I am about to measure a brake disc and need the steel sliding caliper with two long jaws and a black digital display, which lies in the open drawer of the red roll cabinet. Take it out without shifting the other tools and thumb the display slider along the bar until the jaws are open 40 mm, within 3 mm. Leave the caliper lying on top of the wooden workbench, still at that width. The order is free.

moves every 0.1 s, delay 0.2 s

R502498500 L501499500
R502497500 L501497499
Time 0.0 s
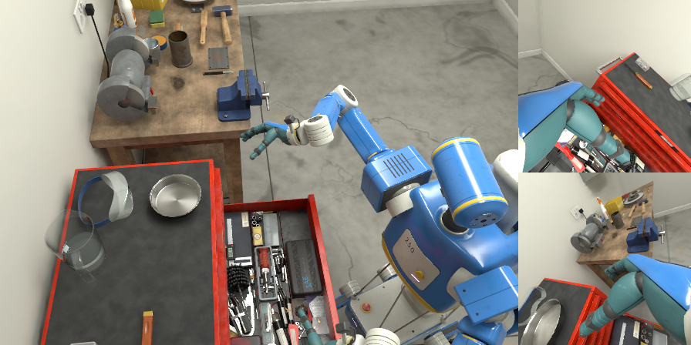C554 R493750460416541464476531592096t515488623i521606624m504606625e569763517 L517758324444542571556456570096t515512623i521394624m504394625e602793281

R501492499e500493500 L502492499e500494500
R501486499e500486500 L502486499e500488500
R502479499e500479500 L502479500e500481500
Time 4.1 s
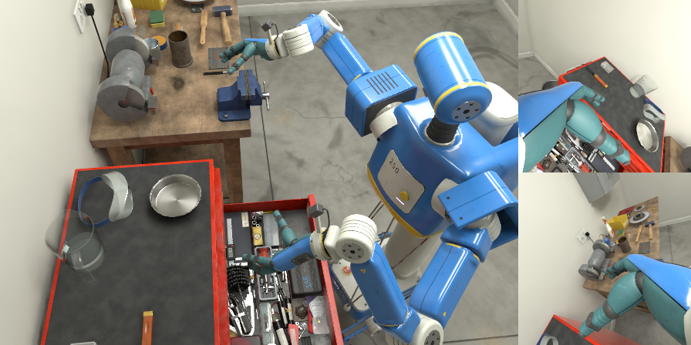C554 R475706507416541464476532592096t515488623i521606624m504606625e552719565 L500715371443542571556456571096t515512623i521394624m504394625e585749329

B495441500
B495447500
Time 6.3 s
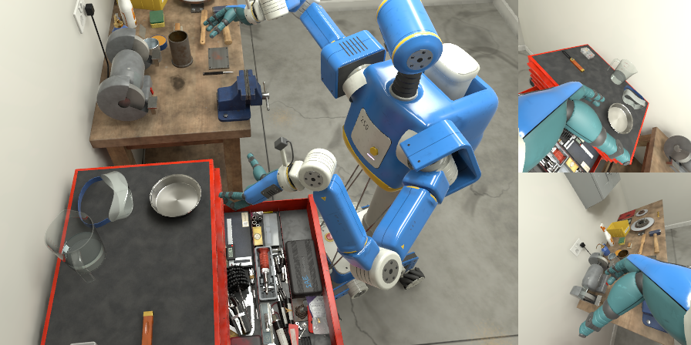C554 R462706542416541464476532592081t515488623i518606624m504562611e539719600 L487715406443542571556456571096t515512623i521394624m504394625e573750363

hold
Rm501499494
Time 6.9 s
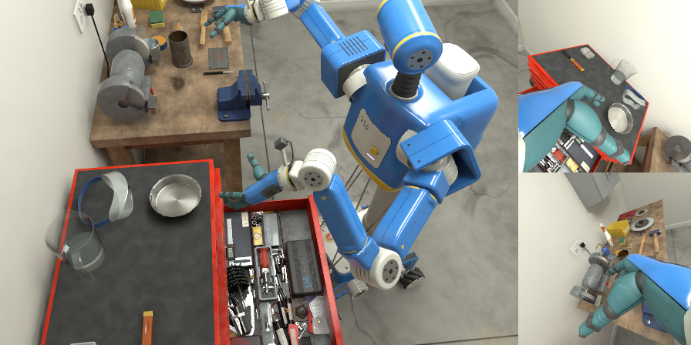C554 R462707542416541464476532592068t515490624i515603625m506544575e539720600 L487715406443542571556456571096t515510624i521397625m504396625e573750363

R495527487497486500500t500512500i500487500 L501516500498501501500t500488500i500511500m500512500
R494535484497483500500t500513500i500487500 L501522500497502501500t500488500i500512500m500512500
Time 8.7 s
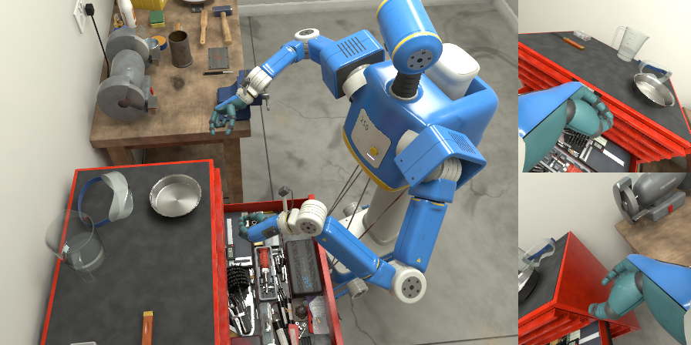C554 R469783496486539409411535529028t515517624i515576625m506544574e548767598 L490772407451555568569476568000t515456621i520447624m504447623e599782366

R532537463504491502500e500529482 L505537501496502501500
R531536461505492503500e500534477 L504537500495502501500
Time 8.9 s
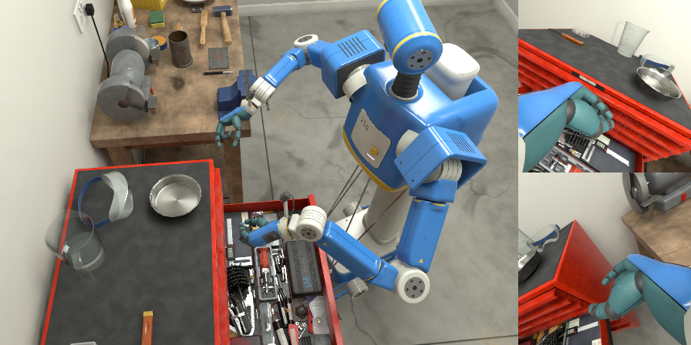C554 R475790489492541409409533523028t515517624i515576625m506544574e549772596 L491779407452556568571478567005t515463624i521443626m504443625e603785367

R528534460505493503500e500537472 L504537501495502502500
R526534457506495503500e499539467 L504537501495503502500
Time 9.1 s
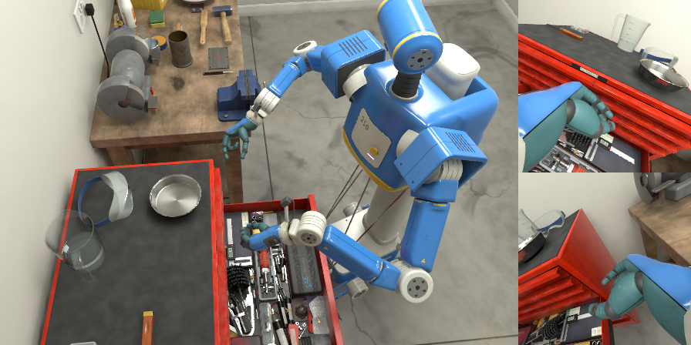C554 R481798482496543410407531519028t515517624i515576625m506544574e549779592 L491787407453558566572481567006t515464624i521443626m504443625e606787368

R524532454506496503500 L505537501496503502500
R520530451507496504500 L505538500496503501500
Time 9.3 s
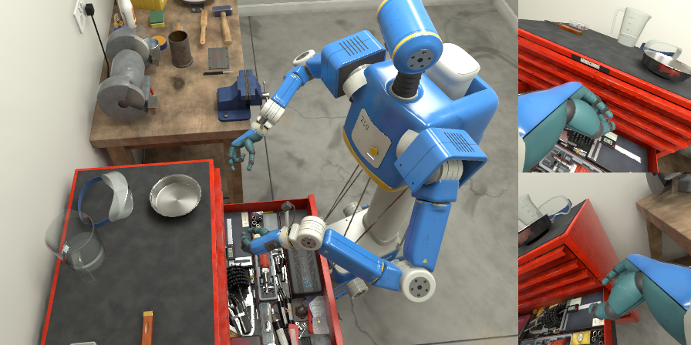C554 R486805474498546411406529517028t515517624i515576625m506544574e549786586 L492794408453560565573484566006t515464624i521443626m504443625e609789370

R516528449507497504500 L505538501496502502500e513509506
R511524446507498505500 L504536501495502502500
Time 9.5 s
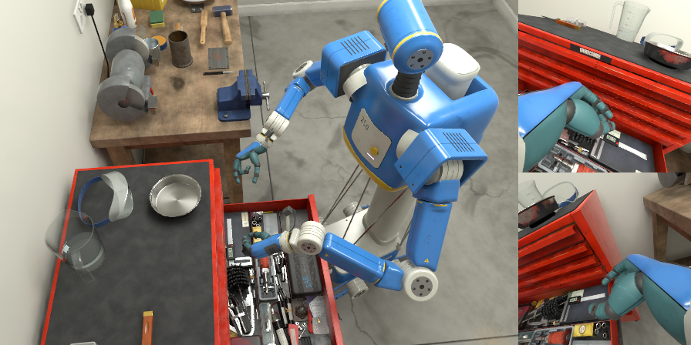C554 R491811465499550413405526515028t515517624i515576625m506544574e549794578 L493802408454561565575487565006t515464624i521443626m504443625e612791371

R506520443507500505500e490528441 L505537501495502502500
R500517442508501506500e486522438 L505536501496503502500
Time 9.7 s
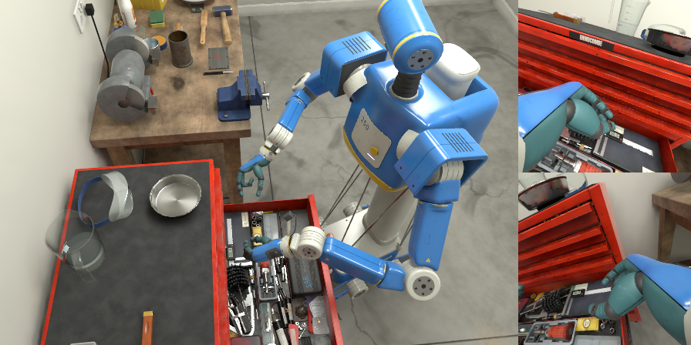C554 R493817455499554416404522515028t515517624i515576625m506544574e548801568 L493809408454562563576490565006t515464624i521443626m504443625e614793372

R495516442509501506500e485516436 L505536502496503502500
R491519444509502506500e487511437 L505533502496502502500
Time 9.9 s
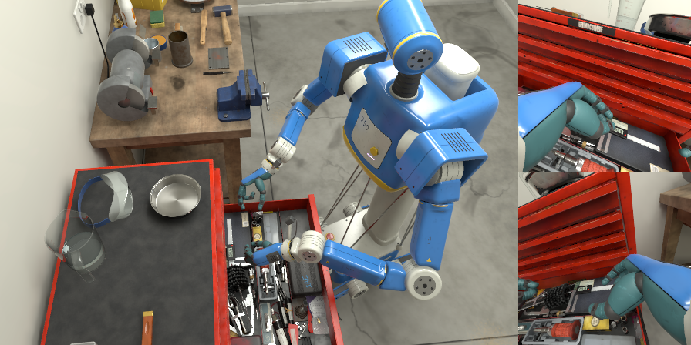C554 R493820443497558419403517517028t515517624i515576625m506544574e546805556 L494816408455564562577492564006t515464624i521443626m504443625e616794374

R486522448509503507500e489505440 L505530502496502501500
R484525458509504507500e491502448 L505525501496501501500
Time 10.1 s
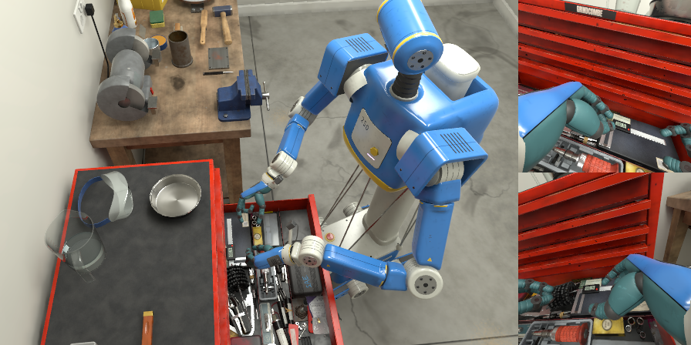C554 R491824432493563423402512518028t515517624i515576625m506544574e543808544 L495823408455565561578495562006t515464624i521443626m504443625e618796375

R482525470508504506500e493499459 L504521501497501501500
R484522483506503505500e495498473 L503516502498501501500
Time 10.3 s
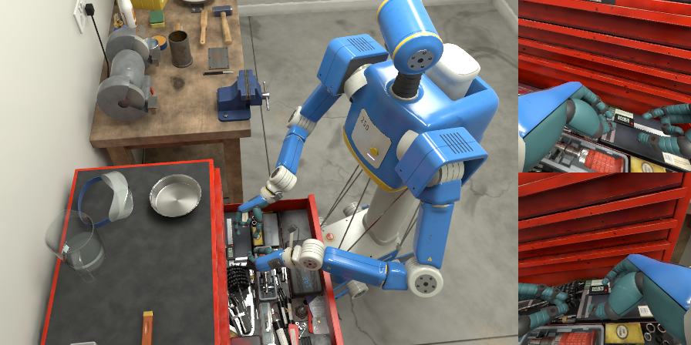C554 R488830423489567427402506521028t515517624i515576625m506544574e541808533 L496829408455566560579497562006t515464624i521443626m504443625e619797377

R487517492504502504500e497498484 L502511502498501501500
R492510498502502502500e498499492 L502507502
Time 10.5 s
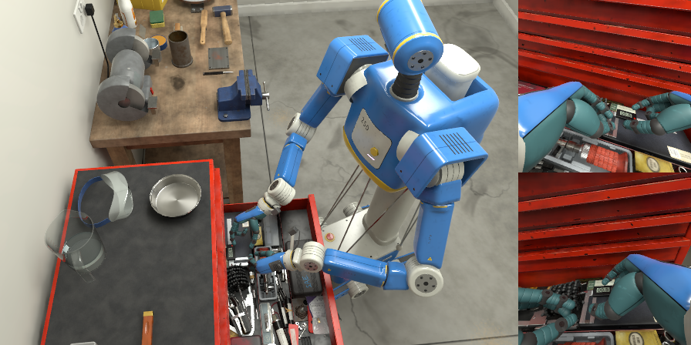C554 R484835419485570430403502524028t515517624i515576625m506544574e540808527 L496833408455567560579499561006t515464624i521443626m504443625e619798378

hold
hold
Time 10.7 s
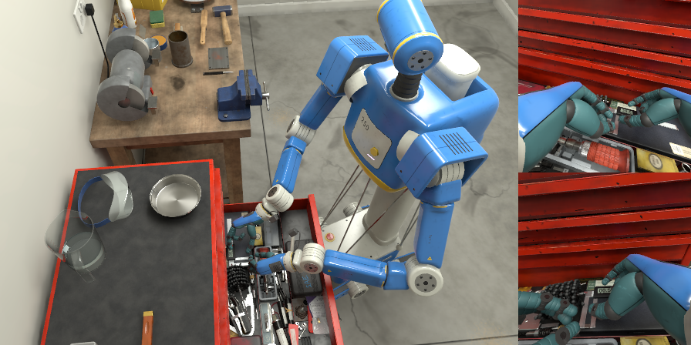C554 R482837418483571432403500525028t515517624i515576625m506544574e540807525 L497835408455567559579500561006t515464624i521443626m504443625e620798378

hold
hold
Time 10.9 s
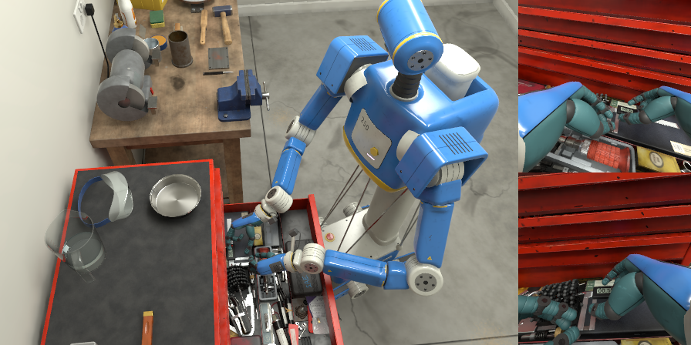C554 R482837418482571432403500525028t515517624i515576625m506544574e540807525 L497835409455567559579500561006t515464624i521443626m504443625e620798378

hold
R500498502 L500498501
L500497502
R500498502
hold
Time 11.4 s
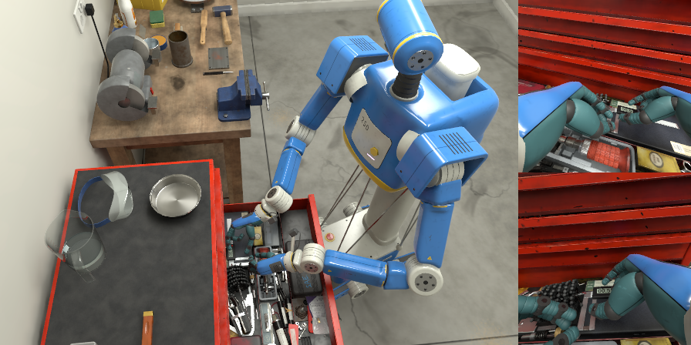C554 R482837419482571432403500525028t515517624i515576625m506544574e540807525 L497835409455567559579500561006t515464624i521443626m504443625e620798378

hold
hold
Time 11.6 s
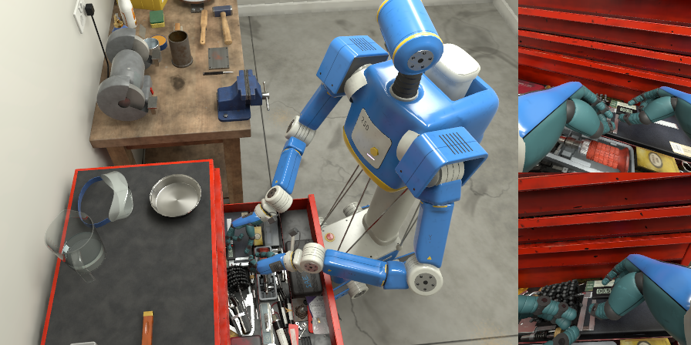C554 R482837419482571432403500525028t515517624i515576625m506544574e540807525 L497834409455567559579500561006t515464624i521443626m504443625e620799378

R500499501 L500499501
R498500502 L499500501
R496501502 L497502502
R495502502 L497503503
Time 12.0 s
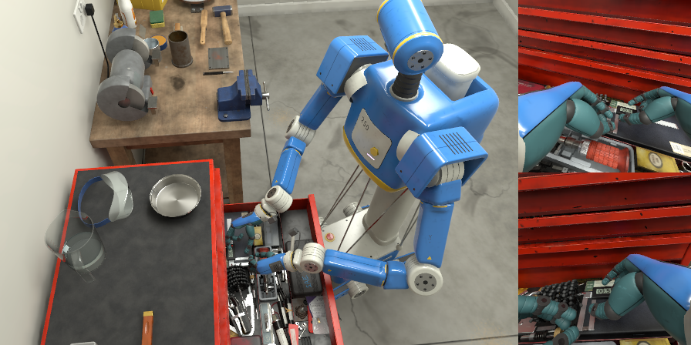C554 R482837419482571432403500525028t515517624i515576625m506544574e540807525 L496835409455567559579500561006t515464624i521443626m504443625e620799379

R495502501 L496503503
R495502501 L497502503
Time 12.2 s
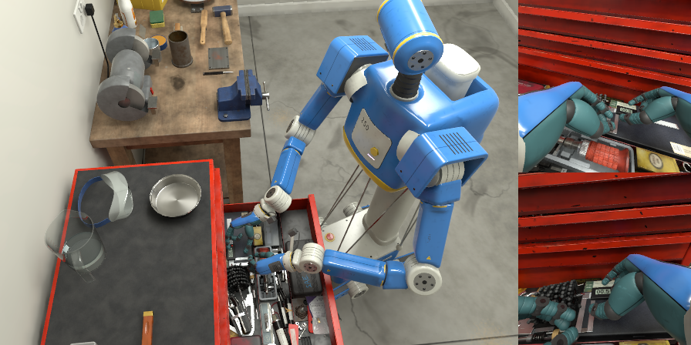C554 R480838419482571432403500525028t515517624i515576625m506544574e539807525 L496836409455567559579500561006t515464624i521443626m504443625e619799379

R495502501 L497502502
R495503501 L497502502
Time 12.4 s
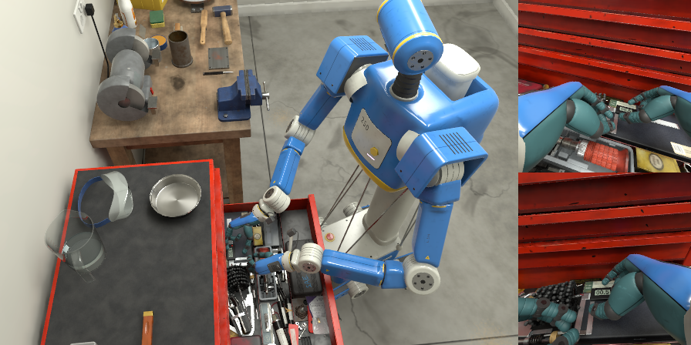C554 R479839419482571432403500525028t515517624i515576625m506544574e539807525 L495836410455567559579500561006t515464624i521443626m504443625e618799380

R496503501 L496502502
R496503501 L496503503
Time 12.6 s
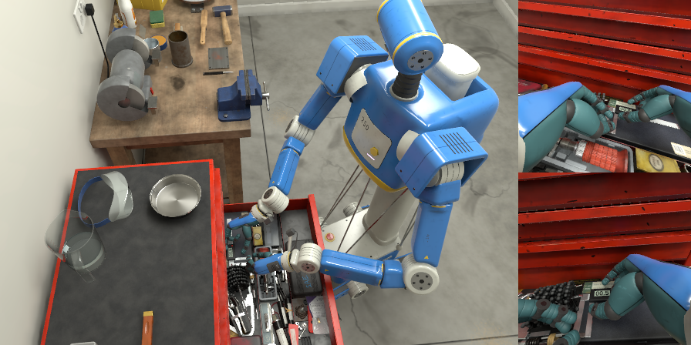C554 R478840419482571432403500525028t515517624i515576625m506544574e539807525 L494837410455567559579500561006t515464624i521443626m504443625e617800380

R496503501 L497503502
R496503501 L498503502
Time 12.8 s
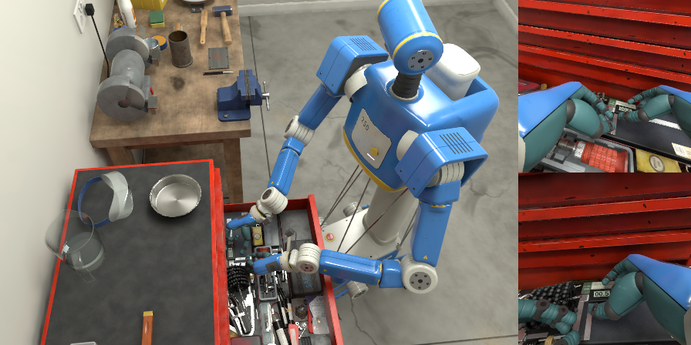C554 R477841419482571432403500525028t515517624i515576625m506544574e539807525 L493838410455567559579500561006t515464624i521443626m504443625e616800380

R497503501 L498503501499500500500
R498503501 L499504502
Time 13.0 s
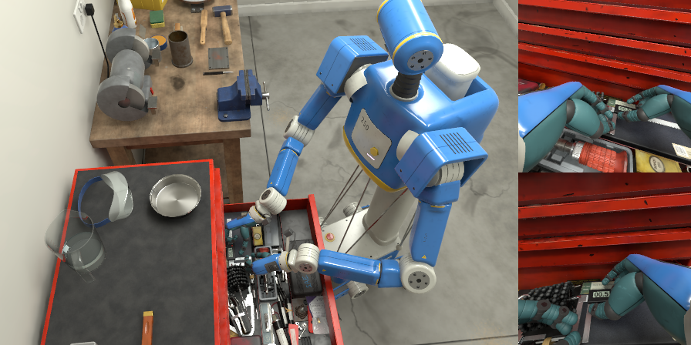C554 R477841419482571432403500525028t515517624i515576625m506544574e538807524 L493839410455567559579500561006t515464624i521443626m504443625e616800381

R499503501 L499504501
R499503501 L499504501
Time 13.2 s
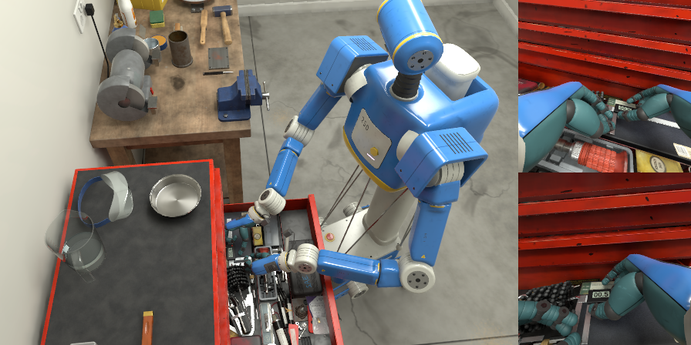C554 R476842419482571432403500525028t515517624i515576625m506544574e538807524 L492840410455567559579500561006t515464624i521443626m504443625e615800381

R500503501 L499503501
R500504501 L500503502
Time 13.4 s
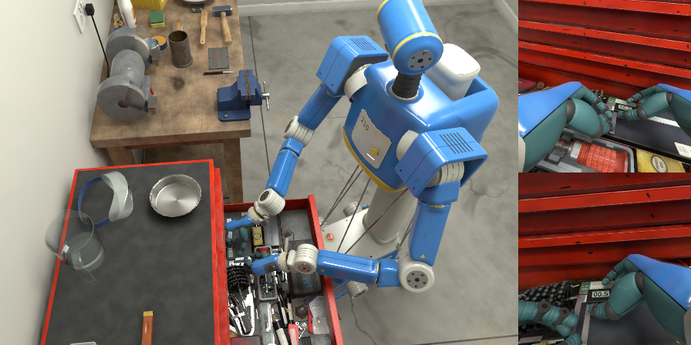C554 R476843419482571432403500525028t515517624i515576625m506544574e538807524 L492841410455568559579500561006t515464624i521443626m504443625e615801382

R500504501 L501503501
R500504501 L501504501
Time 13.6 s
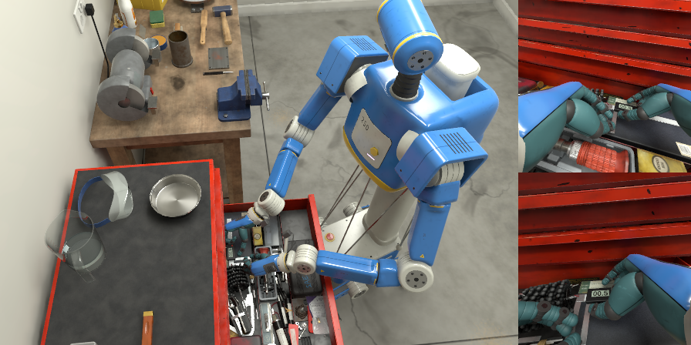C554 R476844419482571432403500525028t515517624i515576625m506544574e539807524 L492841411455568559579500561006t515464624i521443626m504443625e615801382

R501503501 L500504501
R501504501 L500505501
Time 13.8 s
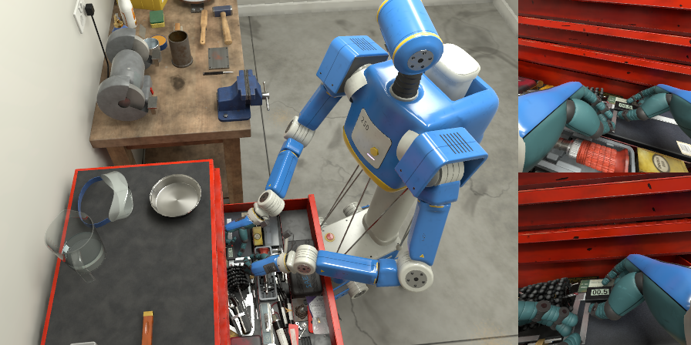C554 R475845419482571432403500525028t515517624i515576625m506544574e539807524 L492842411455567559579500561006t515464624i521443626m504443625e615801382

R500498501t499500500 L500498501m500499501
L501498501
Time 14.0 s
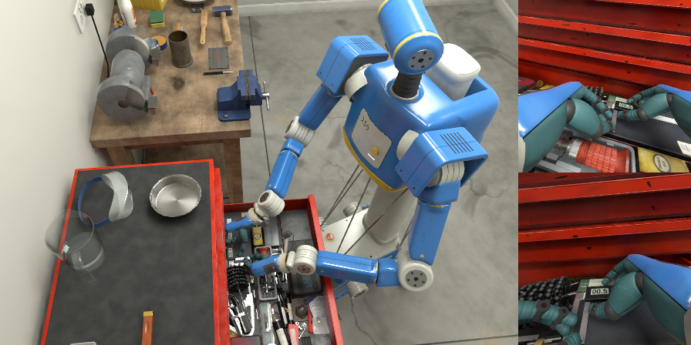C554 R476845419482571432403500525028t516517624i515577625m506544574e539807524 L492842411455567558579501561006t515464624i521443626m504443624e615801383

R499498500t498500500
Rt499500500
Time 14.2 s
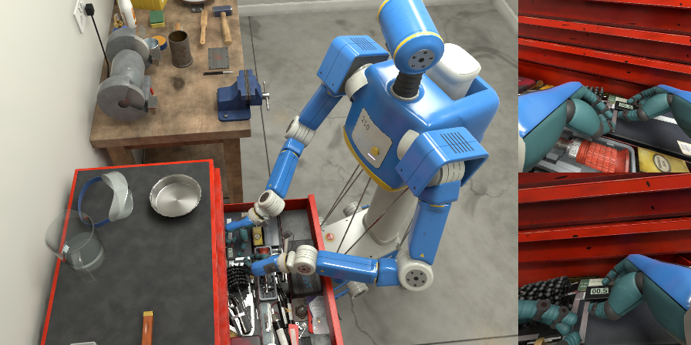C554 R476845420482571432403500525028t516517624i515577625m506544574e539807524 L492842411455568558579500561006t515464624i521443626m504443625e615801383

hold
hold
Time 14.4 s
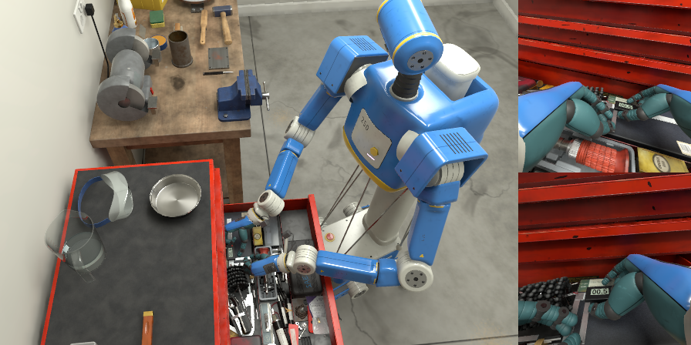C554 R475845419482571432403500525028t516517624i515577625m506544574e539807524 L492842411455567558579500561006t515464624i521443626m504443625e615801383

Rt500505500i500495500 L500500501
L500502501m499499501
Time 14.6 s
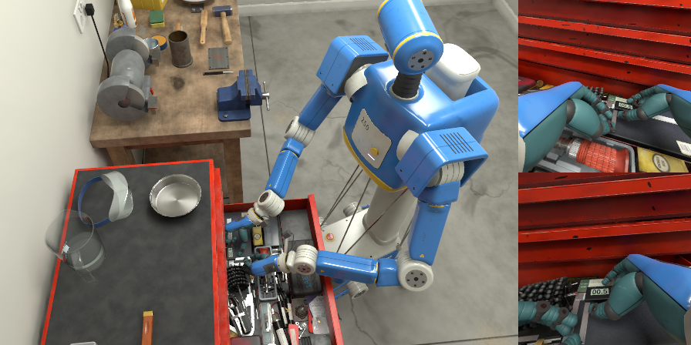C554 R475845419482571432403500525028t515517624i515577625m506544574e539807524 L492842411455567559579500561006t515464624i521443626m504442625e615801383

R501499501t500505500i500495500 L500503501
Rt500504500i500495500 L501504501
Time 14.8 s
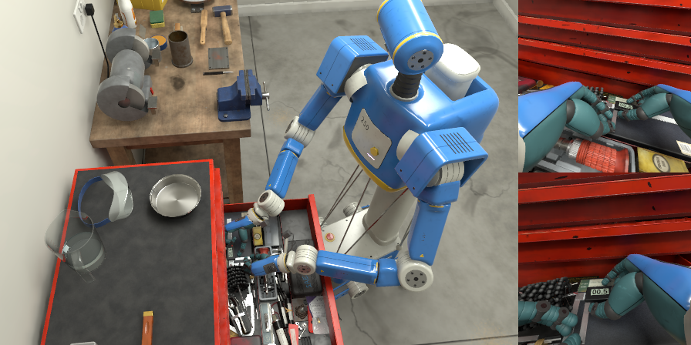C554 R475845419482571432403500525024t516520624i515573625m506544574e539807524 L492842411455567559579500561006t515464624i521443626m504443625e615801383

Rt500504500i500495500
Rt500504500i500495500 L501505501
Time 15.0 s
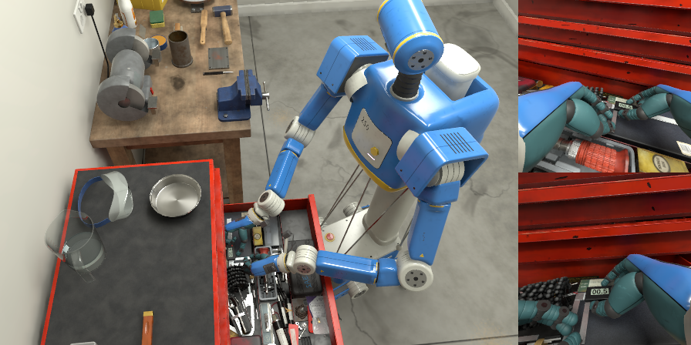C554 R476845420482571432403500525020t516522624i515571625m506544574e539807524 L492842411455567558579501561006t515464624i521443626m504443625e615801383

Rt500504500i499500500
Rt500501500i500498500
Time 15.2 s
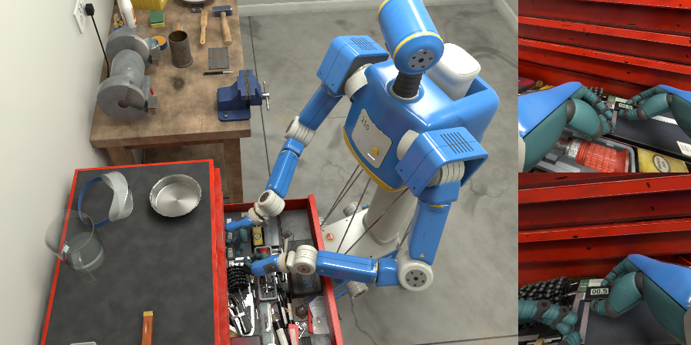C554 R476845420482571432403500525017t516524625i515570626m506544574e539807524 L492842411454567558579501561006t515464624i521443626m504444625e615801383

Rt500506498i501492498m500500499
Rt501511497i502486496m500500497 Lm500497501
Rt501515496i502483495
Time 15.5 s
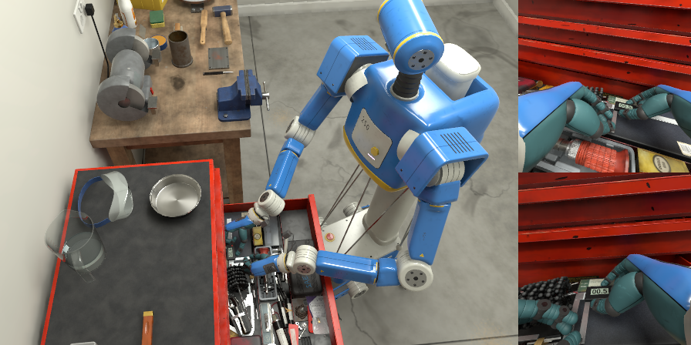C554 R476845420482571432403500525016t516525624i515569626m506544574e539807524 L492842411454567558579501561006t515464624i521443626m504444625e615801383

Rm500500497 Lm500496502
Rm500500497 Lm499496502
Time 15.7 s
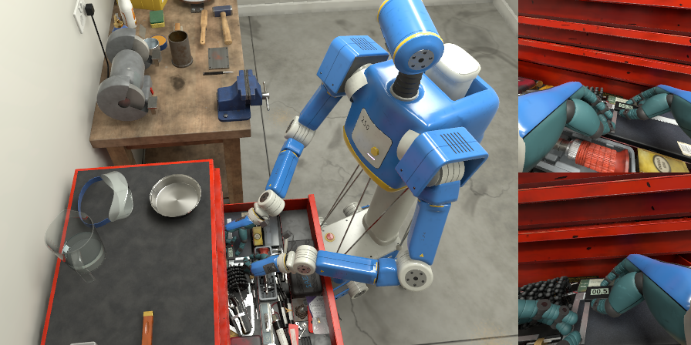C554 R476845420482571432403500525015t516526624i516568625m506544572e539807524 L492842411454567558579501561006t515464624i521443626m504444624e615801383

Rm500500497
R500499502m500500497 Lm499496503
R499499505
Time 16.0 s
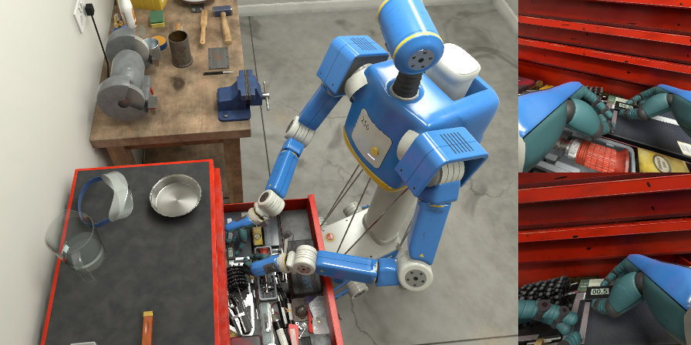C554 R476845420482571432403500525015t515526624i515568625m506544569e539807524 L492842411454567558579501561006t515464624i521443626m504443624e615801383

R499499509m500500497
R499499512 Lm499495503
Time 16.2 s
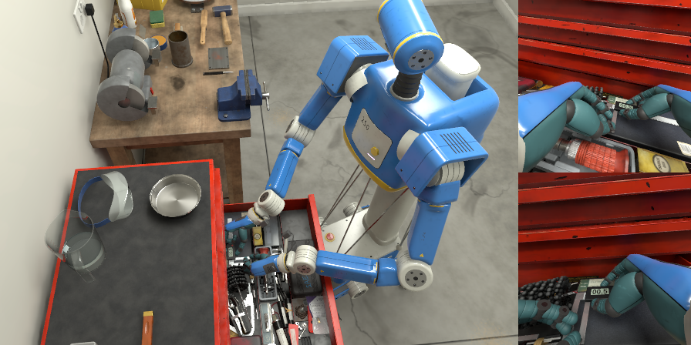C554 R476845420482571432403500525015t515526624i515567625m506544568e539807524 L492842411454567558579501561006t515464624i521443626m504444625e615801383

R498499515t501513497i501488497m500500497
R498499517t501508499i501493499m500500497
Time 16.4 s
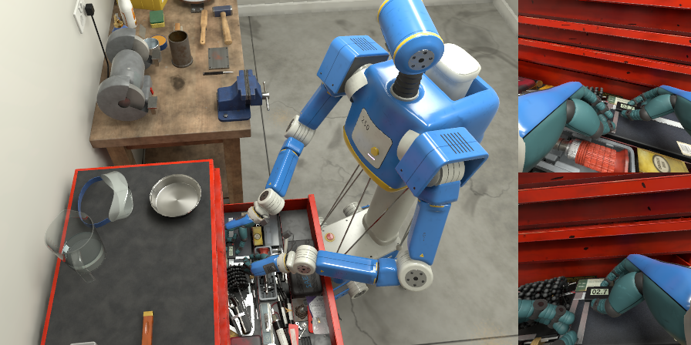C554 R476845422482571432403500525015t516526624i515567625m506544566e539807526 L492842411454567559579501561006t515464624i521443626m504444625e615801383

R498499516t501507499i501494499m500501498
R498499515t500510498i501492498 Lm499494503
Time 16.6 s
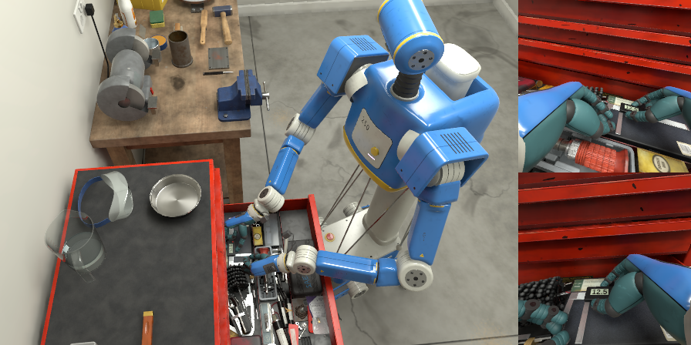C554 R475845425482571432403500525015t516525624i515567625m506544564e540808529 L492842411454567559579501561006t515464624i521443626m504443625e615801383

R498499513t500512497i501491498
R498499510t501514496i502490497
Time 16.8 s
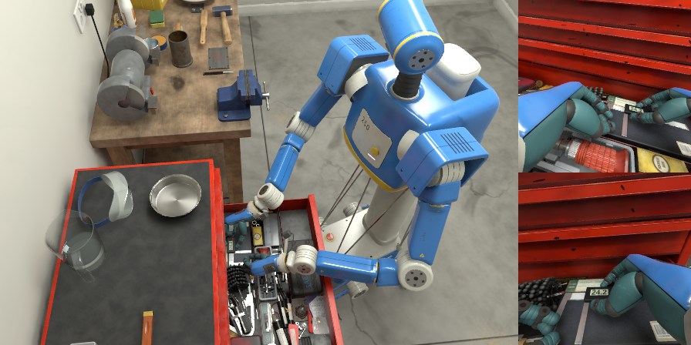C554 R475845428482571432403500525016t516524625i515567625m506544563e540808531 L492842411454567559579501561006t515464624i521443626m504443625e615801383

R498499506t501515496i502489497
Rt501517495i502487496
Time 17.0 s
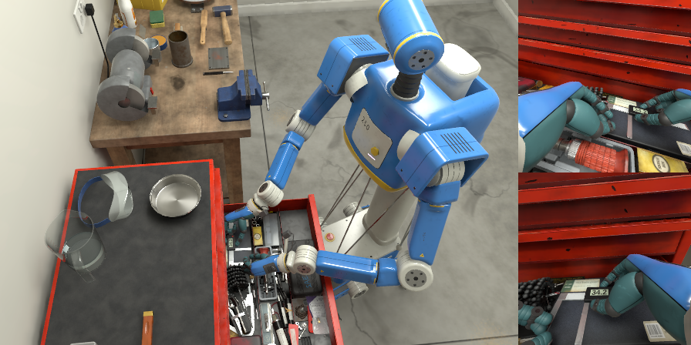C554 R475845430482571432403500525016t515525624i515566625m506545563e540808533 L492842411454567559579501561006t515464624i521443626m504443625e615801383

Rt501516496
hold
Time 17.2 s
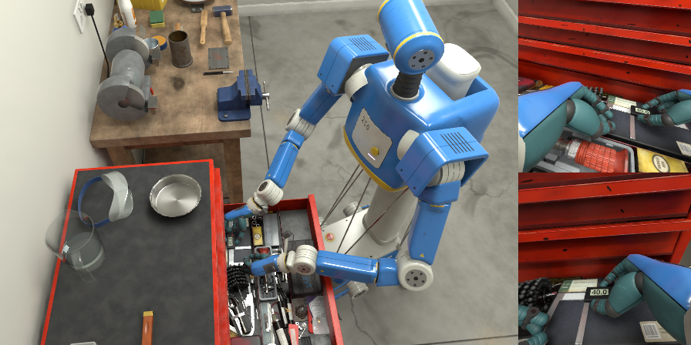C554 R475845430482571432403500525016t515525624i516566625m506545563e540808534 L492842411454567559579501561006t515464624i521443626m504443625e615801383

Lm499494503
Rt503525492i503479493 L502502500
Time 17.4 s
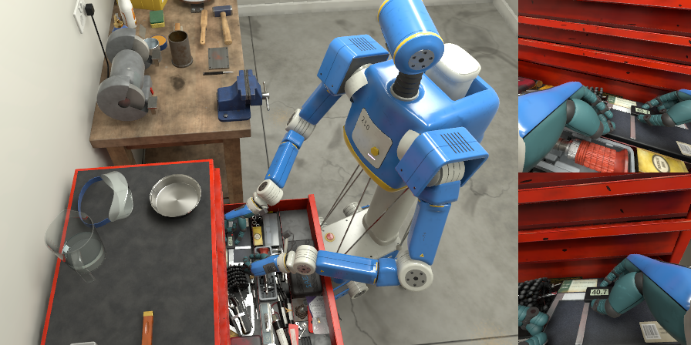C554 R475845430482571432403500525015t515525624i516566625m506545563e540808534 L492842411454567559579501561006t515464624i521443626m504443625e615801383

Rt504535486i505470487 L503496499
Ri505469486 L508486494m499494502
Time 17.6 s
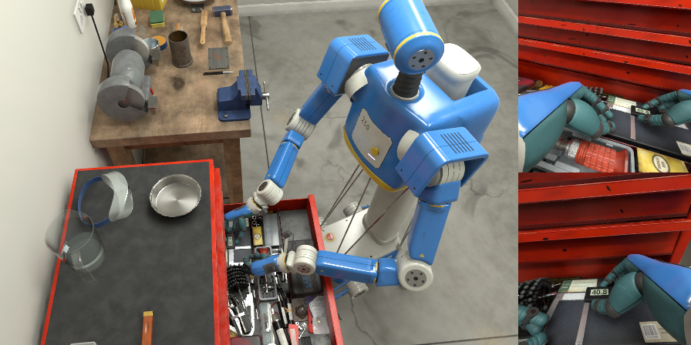C554 R475845430482571432403500525015t515525624i516566625m506545563e540808534 L492842411455567559579501561006t515464624i521443626m504443626e615801383

Rt504536486i505468486 L514473488
Rt504532488i506470488 L522460482m501502499
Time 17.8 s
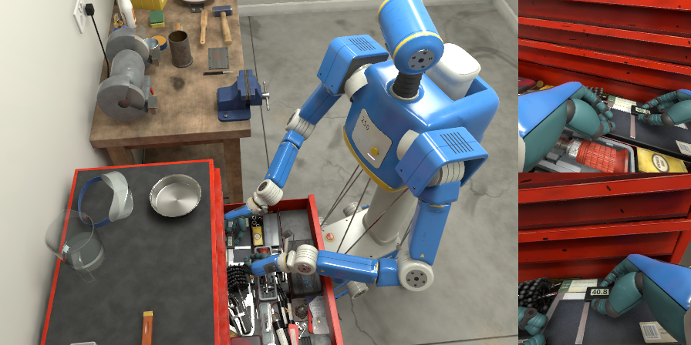C554 R474845430482571432403500525014t515526624i515566625m506545563e540808534 L493841410455568558579500561009t515464624i521443626m503438628e616801382

Rt503525492i504477492m500501499 L530456477m501505498
R503497502t501517495i502484495m500501498 L534457474
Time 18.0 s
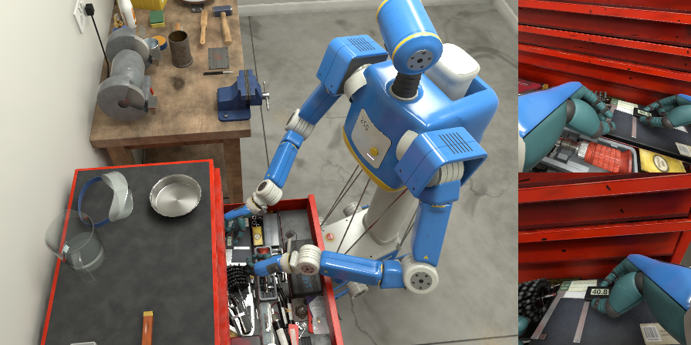C554 R474845430482571432403500525014t516526624i515566625m506545563e540808534 L496834407455568558579500561009t515464624i521443626m503437627e620798378

R504496505t502520494i503482494m500501499e498498506 L535459473e533465468
R507491507t501517496i502485496 L532464475
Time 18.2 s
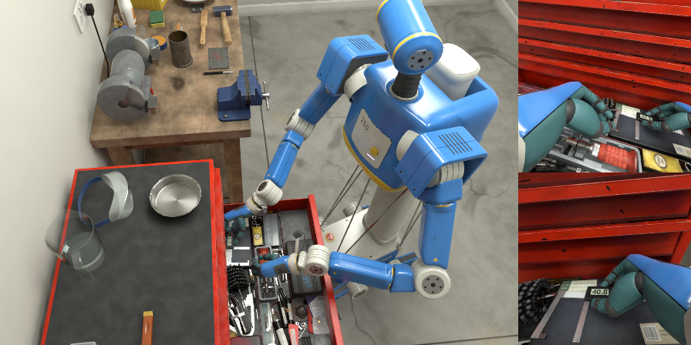C554 R474845431482571432403500525015t516526624i515566625m506545562e540808534 L503826401455568558579500561007t515464624i521443626m504441626e626793372

R512483507 L527469479
R519473506 L522476483
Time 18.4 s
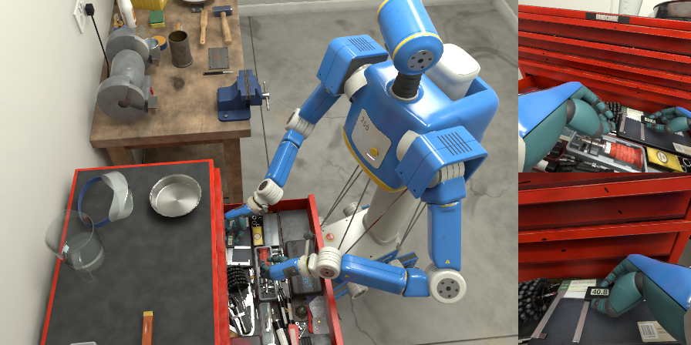C554 R475844432482571432403500525015t516526624i515566625m506546562e540807536 L509819396455568558579500561007t515464624i521443626m504442626e633786366

R525464504t502521493i503481494m500499501 L517482488
R530458501t503524492i504478493e504502505 L511489492
